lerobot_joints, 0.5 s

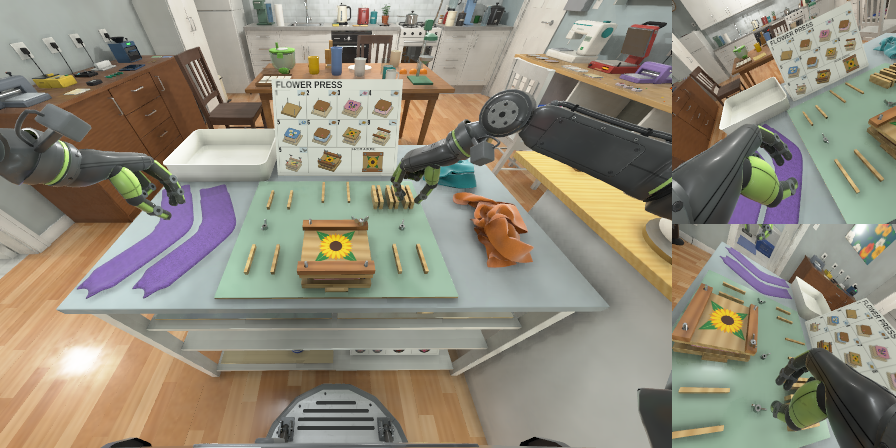R joints 102 52 -92 94 111 -62 -22, 510 -173 929, 0 0 -100, 47 88 0, 21, tips 15 29 124, 23 65 126, 7 65 125, -10 40 66, -21 39 59. L joints 82 84 -56 121 90 -75 45, 417 310 981, 0 -27 -96, -100 -1 0, 24, tips 15 -28 124, 24 -67 125, 6 -67 125, -10 -40 67, -22 -39 60. Torso joints 287. Base. Head 0 46. Camera 102 0 1257, 70 0 -72, 0 -100 0
{"right_j1.pos": 102.0, "right_j2.pos": 51.8, "right_j3.pos": -92.3, "right_j4.pos": 94.4, "right_j5.pos": 111.0, "right_j6.pos": -61.6, "right_j7.pos": -21.6, "right_grip.pos": 22, "right_thumb_x.pos": 15.1, "right_thumb_y.pos": 28.8, "right_thumb_z.pos": 124.5, "right_index_x.pos": 23.4, "right_index_y.pos": 65.3, "right_index_z.pos": 125.5, "right_middle_x.pos": 6.6, "right_middle_y.pos": 65.3, "right_middle_z.pos": 125.1, "right_ring_x.pos": -10.0, "right_ring_y.pos": 40.1, "right_ring_z.pos": 66.0, "right_little_x.pos": -21.4, "right_little_y.pos": 39.0, "right_little_z.pos": 59.4, "left_j1.pos": 81.6, "left_j2.pos": 83.8, "left_j3.pos": -55.6, "left_j4.pos": 121.3, "left_j5.pos": 89.7, "left_j6.pos": -75.1, "left_j7.pos": 44.6, "left_grip.pos": 25, "left_thumb_x.pos": 15.2, "left_thumb_y.pos": -27.6, "left_thumb_z.pos": 124.5, "left_index_x.pos": 23.5, "left_index_y.pos": -66.6, "left_index_z.pos": 125.2, "left_middle_x.pos": 6.3, "left_middle_y.pos": -66.6, "left_middle_z.pos": 124.7, "left_ring_x.pos": -9.6, "left_ring_y.pos": -40.4, "left_ring_z.pos": 66.6, "left_little_x.pos": -21.5, "left_little_y.pos": -38.9, "left_little_z.pos": 60.0, "t1.pos": 287.5, "forward.pos": 0.0, "left.pos": 0.0, "turn_left.pos": 0.0, "pan.pos": -0.1, "tilt.pos": 45.9}

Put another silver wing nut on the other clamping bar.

{"right_j1.pos": 93.6, "right_j2.pos": 51.9, "right_j3.pos": -92.2, "right_j4.pos": 89.9, "right_j5.pos": 114.2, "right_j6.pos": -60.3, "right_j7.pos": -38.9, "right_grip.pos": 22, "right_thumb_x.pos": 15.4, "right_thumb_y.pos": 29.0, "right_thumb_z.pos": 124.5, "right_index_x.pos": 23.4, "right_index_y.pos": 65.4, "right_index_z.pos": 125.5, "right_middle_x.pos": 6.1, "right_middle_y.pos": 64.6, "right_middle_z.pos": 124.7, "right_ring_x.pos": -10.1, "right_ring_y.pos": 40.2, "right_ring_z.pos": 65.9, "right_little_x.pos": -21.1, "right_little_y.pos": 39.0, "right_little_z.pos": 58.8, "left_j1.pos": 81.6, "left_j2.pos": 83.8, "left_j3.pos": -55.6, "left_j4.pos": 121.3, "left_j5.pos": 89.7, "left_j6.pos": -75.1, "left_j7.pos": 44.6, "left_grip.pos": 25, "left_thumb_x.pos": 15.4, "left_thumb_y.pos": -27.0, "left_thumb_z.pos": 124.4, "left_index_x.pos": 23.5, "left_index_y.pos": -66.2, "left_index_z.pos": 125.2, "left_middle_x.pos": 6.3, "left_middle_y.pos": -67.1, "left_middle_z.pos": 124.7, "left_ring_x.pos": -9.6, "left_ring_y.pos": -40.4, "left_ring_z.pos": 66.6, "left_little_x.pos": -21.3, "left_little_y.pos": -38.9, "left_little_z.pos": 60.1, "t1.pos": 287.4, "forward.pos": -0.1, "left.pos": -0.1, "turn_left.pos": 0.0, "pan.pos": 0.0, "tilt.pos": 45.9}
